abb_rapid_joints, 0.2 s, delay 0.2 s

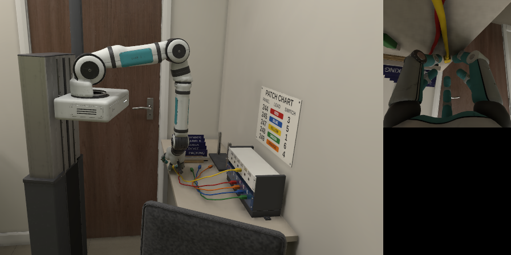R joints -21 70 110 -84 -45 -44, 372 313 36, -19 69 -70, -80 30 51, 45, tips 0 -31 147, 29 -10 146, 18 24 147, -18 25 147, -29 -10 146. Torso joints 868. Base. Camera 500 -1167 651, -2 96 -27, 100 4 5
MoveAbsJ [-21.3,70.2,109.9,-83.9,-45.3,-44.3], vmax, fine, tool0;
g_MoveTo 45.2;
Set_thumb [0.0,-30.9,146.5];
Set_index [29.5,-9.9,146.3];
Set_middle [17.8,24.4,146.7];
Set_ring [-18.0,24.9,146.8];
Set_little [-28.9,-9.5,146.3];
Set_torso [868.0];
Set_base [0.0,0.0,0.0];

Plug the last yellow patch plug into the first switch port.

MoveAbsJ [-21.7,71.4,109.0,-82.8,-45.3,-45.2], vmax, fine, tool0;
g_MoveTo 31.8;
Set_thumb [0.0,-23.6,146.5];
Set_index [23.5,-8.0,147.0];
Set_middle [14.1,19.2,146.8];
Set_ring [-14.2,18.5,146.9];
Set_little [-23.3,-7.1,146.4];
Set_base [0.2,0.0,0.0];
